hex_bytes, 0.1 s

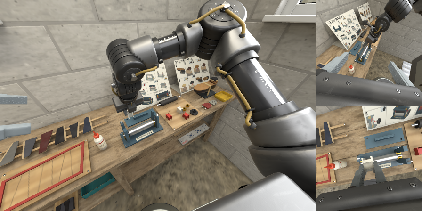R -140 350 368, -20 92 33, 85 0 52, 25. L -297 159 164, 60 51 62, 71 3 -71, 110. Base. Head -17 40. Camera 1376, 0 65 76, 100 0 0

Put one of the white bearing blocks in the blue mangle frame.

7DF77C84E800800800FEB800800800800800800000800800800800800
